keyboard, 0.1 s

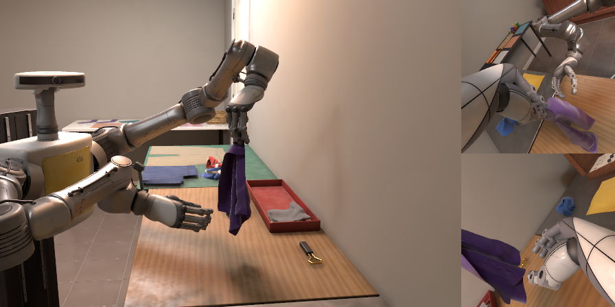R -75 387 1073, 75 28 60, 60 12 -79, 34, tips 14 26 134, 25 76 135, 7 76 135, -12 76 131. L 22 203 1136, 0 100 0, 51 0 86, 0, tips 17 -41 136, 24 -52 135, 9 -53 137, -11 -51 131. Base. Camera 571, 0 21 98, 100 -1 0

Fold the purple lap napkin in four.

R> f1 w5 i1 e3 j1 x1 L> d2 s6 q1
